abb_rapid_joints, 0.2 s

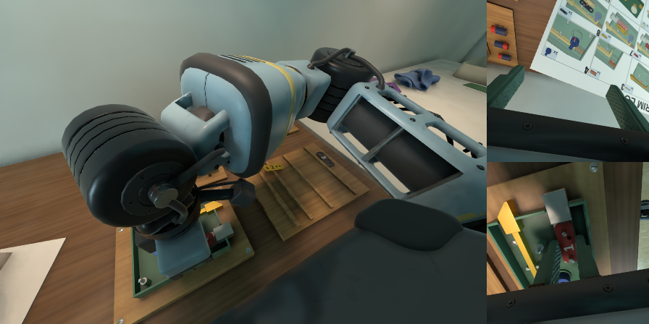R joints 133 13 -82 122 -79 95 -159, 341 -2 37, 0 -1 -100, -100 1 0, 21. L joints 170 60 -75 113 -66 114 -120, 397 300 317, 41 0 -91, 0 100 0, 110. Torso joints 258. Base. Head -27 48. Camera 229 -36 337, 60 -31 -74, -45 -89 0
T_ROB_R: MoveAbsJ [132.8,13.2,-82.3,122.3,-79.4,94.6,-159.5], vmax, fine, tool0;
T_ROB_R: g_MoveTo 21.1;
T_ROB_L: MoveAbsJ [170.1,59.7,-74.8,113.4,-66.4,114.4,-119.8], vmax, fine, tool0;
T_ROB_L: g_MoveTo 110.0;
Set_torso [258.2];
Set_base [0.0,0.0,0.0];
Set_head [-27.0,47.6];

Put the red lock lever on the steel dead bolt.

T_ROB_R: MoveAbsJ [132.7,13.2,-82.4,122.3,-79.6,94.5,-159.4], vmax, fine, tool0;
T_ROB_R: g_MoveTo 0.0;
Set_head [-26.9,47.5];
